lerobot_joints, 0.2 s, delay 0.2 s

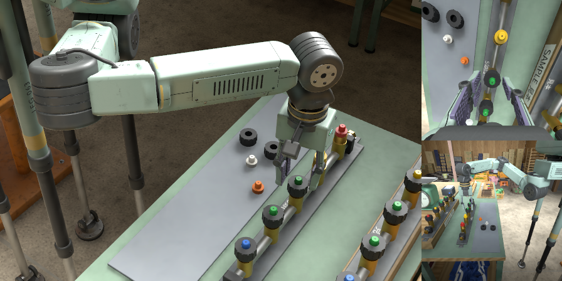R joints 61 110 -84 112 -69 87 132, 670 -14 109, 0 0 -100, 98 18 0, 44. Torso joints 613. Camera 985 -719 916, -42 59 -69, 82 58 0
{"j1.pos": 60.7, "j2.pos": 110.1, "j3.pos": -84.4, "j4.pos": 112.0, "j5.pos": -69.3, "j6.pos": 87.4, "j7.pos": 131.6, "grip.pos": 37, "t1.pos": 613.5}

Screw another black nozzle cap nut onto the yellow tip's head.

{"j1.pos": 59.4, "j2.pos": 106.2, "j3.pos": -79.1, "j4.pos": 117.7, "j5.pos": -70.6, "j6.pos": 91.6, "j7.pos": 101.8, "grip.pos": 37, "t1.pos": 613.3}
